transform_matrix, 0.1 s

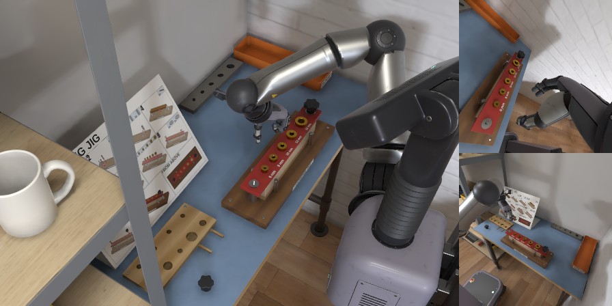R 357 -278 263, 0 0 -100, -50 -87 0, 55, tips 12 6 105, 20 73 106, 5 73 106, -8 34 55. Base. Camera 124 531 1113, 26 -62 -74, -92 -39 0
matrix: 0.868 -0.497 0.004 0.357 -0.497 -0.868 0.002 -0.278 0.002 -0.004 -1.000 0.263; gripper: 0.055; thumb: 0.012 0.006 0.105; index: 0.020 0.073 0.106; middle: 0.005 0.073 0.106; ring: -0.008 0.034 0.055
base: 0.000 0.000 0.000

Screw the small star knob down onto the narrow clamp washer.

matrix: 0.945 -0.326 0.003 0.359 -0.326 -0.945 0.004 -0.250 0.002 -0.005 -1.000 0.243; gripper: 0.051; thumb: 0.012 0.009 0.105; index: 0.020 0.071 0.105; middle: 0.005 0.070 0.105
base: 0.000 0.000 -0.001
